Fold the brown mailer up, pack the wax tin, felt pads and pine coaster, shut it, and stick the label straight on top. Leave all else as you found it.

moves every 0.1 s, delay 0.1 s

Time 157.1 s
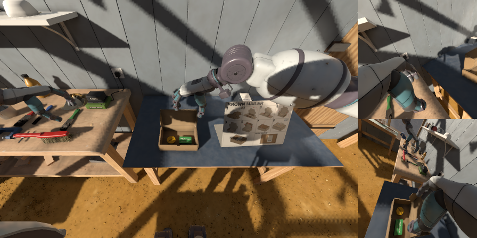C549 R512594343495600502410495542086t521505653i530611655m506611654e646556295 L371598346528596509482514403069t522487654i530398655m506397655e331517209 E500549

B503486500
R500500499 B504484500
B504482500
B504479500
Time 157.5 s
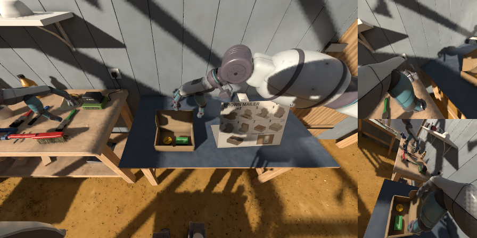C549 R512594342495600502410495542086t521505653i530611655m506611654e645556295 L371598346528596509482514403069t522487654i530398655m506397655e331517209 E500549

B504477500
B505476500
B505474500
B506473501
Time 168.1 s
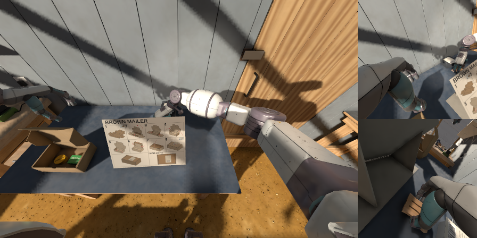C549 R473668382500600501401500486055t522520653i530595655m506594654e586593323 L371598346528596509482514403069t522487654i530398655m506397655e332517209 E500549

R500477500
hold
hold
hold
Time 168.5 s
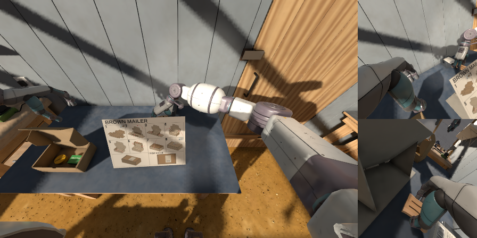C549 R473659382500600500401500486055t522520653i530595655m506594654e588589324 L371598346528596509482514403069t522487654i530398655m506397655e332517210 E500549

hold
hold
hold
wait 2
R501481500
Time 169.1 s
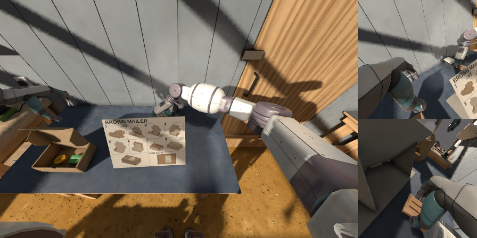C549 R473659382500600500401500486055t522520653i530595655m506594654e588589324 L371598346528596509482514403069t522487654i530398655m506397655e332517209 E500549

R501461500
R500450501e507475507
R500453499e505476507
R500453500e505477507
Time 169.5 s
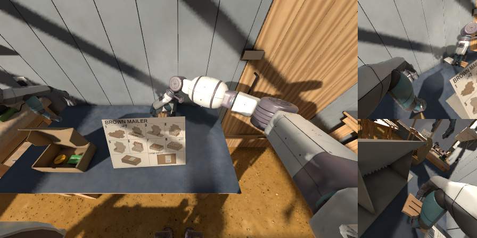C549 R474646382500600501401500486055t522520653i530595655m506594654e591583326 L371598346528596509482514403069t522487654i530398655m506397655e332517209 E500549

R499453500e504477506
R500454500e503477506
R500452500e502476505
R500453499e501478505
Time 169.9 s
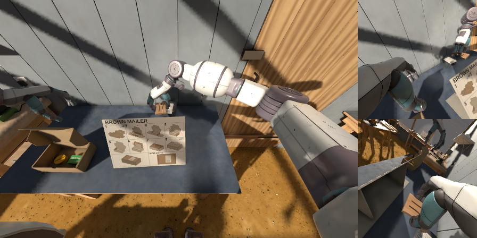C549 R474625382500600501401500486055t521520653i530595655m506594654e593572328 L371598346528596509482514403069t522487654i530398655m506397655e332517209 E500549

R500452500e500477505
R500454500e499477505
R500456500e499478505
R500473500e499486503
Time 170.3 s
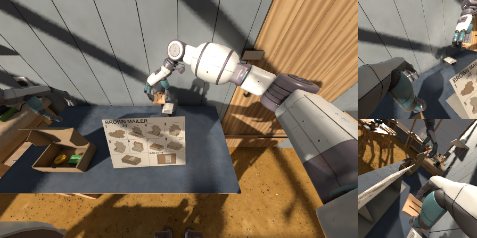C549 R474605382500600500401500486055t522520653i530595655m506594654e593563330 L371598346528596509482514403069t522487654i530398655m506397655e332517210 E500549

R500492500
hold
hold
hold
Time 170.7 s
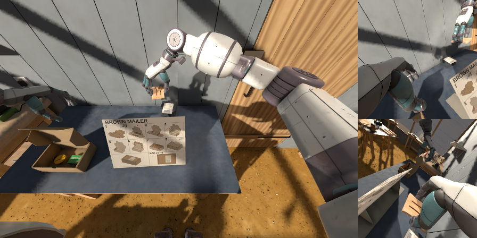C549 R474598382500600500401500486055t521520653i530595655m506594654e593559331 L371598346528596509482514403069t522487654i530398655m506397655e332517210 E500549

hold
B500501500
B499503500
B498505500
B498508500
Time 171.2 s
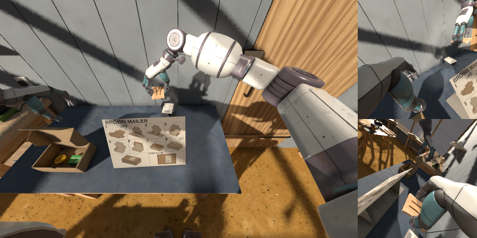C549 R474598382500600500401500486055t522520653i530595655m506594654e593559331 L371598346528596509482514403069t522487654i530398655m506397655e331517209 E500549

B497512500
B496515500
B495517500
B495519500
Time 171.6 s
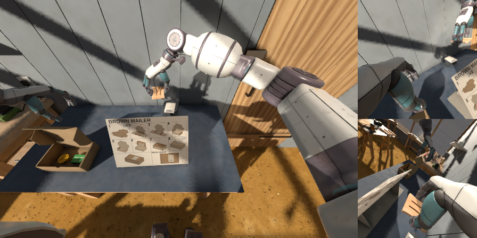C549 R474598382500600500401500486055t522520653i530595655m506594654e593559331 L371598346528596509482514403069t522487654i530398655m506397655e331517209 E500549

B494522500
B493524500
Rt499517497 B492526500
B492528501
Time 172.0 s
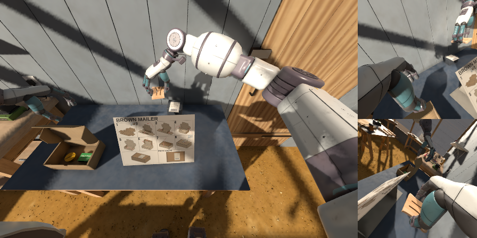C549 R474598382500600500401500486055t522520653i530595655m506594654e593559331 L371598346528596509482514403069t522487654i530398655m506397655e331517209 E500549

B492531501
B491533500
B490534500
B490535500
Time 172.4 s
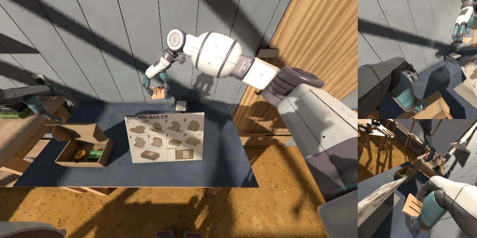C549 R474598382500600500401500486055t520519653i530595655m506594655e593559331 L371598346528596509482514403069t522487654i530398655m506397655e332517209 E500549

Rt502517498 B490537500
B489538500
B489538501
B489539501
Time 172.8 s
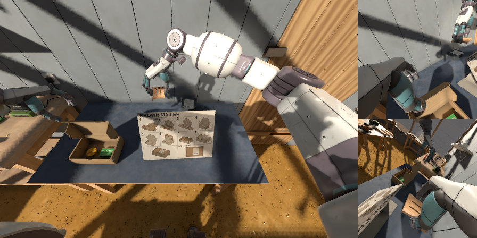C549 R474598382500600500401500486055t520519653i530595655m506594654e593559331 L371598346528596509482514403069t522487654i530398655m506397655e332517209 E500549

B489540500
B489540500
B489540500
B489540500
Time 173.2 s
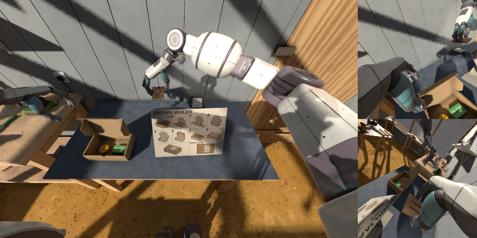C549 R474598382500600500401500486055t521519653i530595655m506594654e593559331 L371598346528596509482514403069t522487654i530398655m506397655e332517209 E500549

B489539500
B489538500
B489538501
B490537501
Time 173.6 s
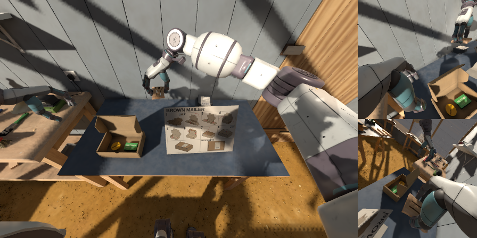C549 R474598382500600500401500486055t521519653i530595655m506594654e593559331 L371598346528596509482514403069t522487654i530398655m506397655e332517209 E500549

B490535500
B490534500
B491533500
B492531500
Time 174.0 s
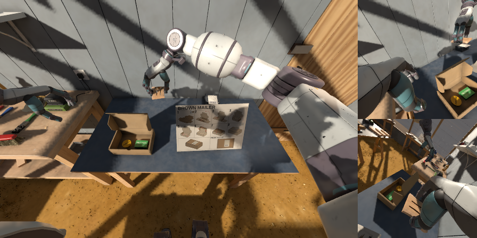C549 R474598382500600500401500486055t521519653i530595655m506594654e593559331 L371598346528596509482514403069t522487654i530398655m506397655e332517209 E500549

B492528500
B492526500
B493524500
B494522500
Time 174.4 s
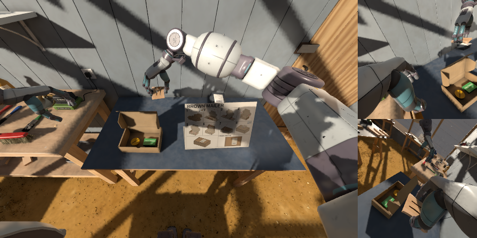C549 R474598382500600500401500486055t521519653i530595655m506594654e593559331 L371598346528596509482514403069t522487654i530398655m506397655e332517209 E500549

B495520501
B495517500
B496514500
Rt503517498 B497511500
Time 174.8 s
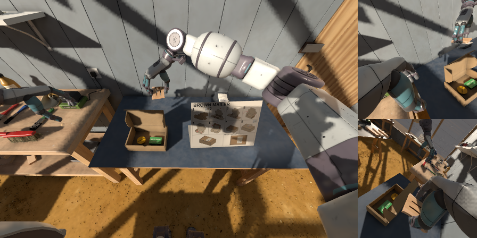C549 R474598382500600500401500486055t521519653i530595655m506594654e593559331 L371598346528596509482514403069t522487654i530398655m506397655e332517209 E500549

B498508500
B498505500
B499503500
hold
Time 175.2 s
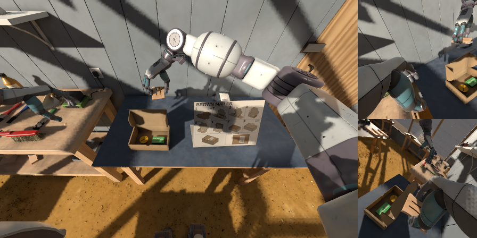C549 R474598382500600500401500486055t522519653i530595655m506594654e593559331 L371598346528596509482514403069t522487654i530398655m506397655e332517209 E500549

hold
hold
R492500480500511500500t500518498
R483499459500523500500
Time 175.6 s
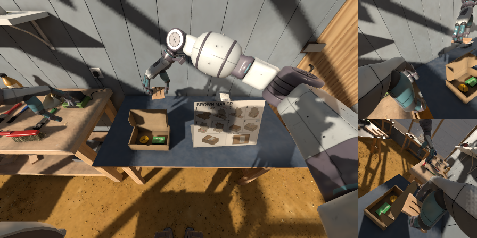C549 R474598382500600500401500486055t522519653i530595655m506594654e593559331 L371598346528596509482514403069t522487654i530398655m506397655e332517209 E500549

R479499448501527500500
R480498448501527500500
R480501451500527501500e504487500
R481504455500526501500e496491503
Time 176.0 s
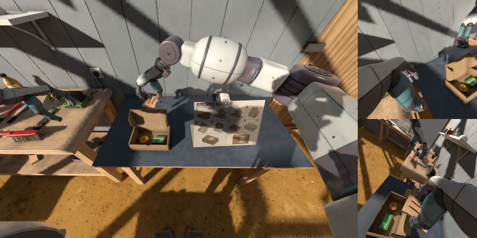C549 R466597363501600500402501522055t522519653i530595655m506594654e600556329 L371598346528596509482514403069t522487654i530398655m506397655e332517210 E500549

R483511460500526500500
R485516466500526500500
R488524473500527500500
R492532479501527500500
